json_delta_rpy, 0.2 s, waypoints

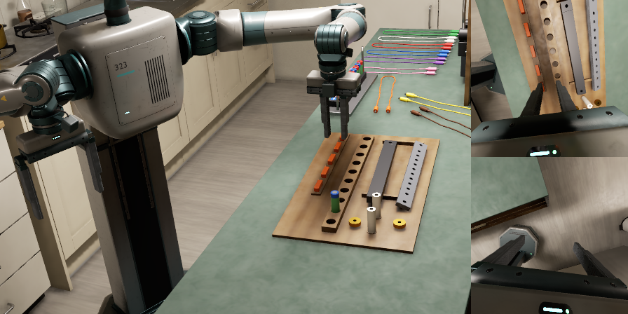R 457 -393 268, 0 0 -100, 0 -100 0, 128. L 522 325 160, -1 1 -100, 89 46 -1, 35. Base. Camera 1668 -799 960, -73 50 -47, 61 78 -11

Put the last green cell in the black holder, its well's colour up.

{"right": {"position": {"x": 0.0, "y": -0.1, "z": -0.1}}, "left": {"position": {"x": 49.9, "y": -56.7, "z": -1.9}, "rotation": {"roll": -0.4, "pitch": -0.5, "yaw": -0.5}}, "base": {"forward": 0.1, "left": 0.0, "turn_left": 0.0}}
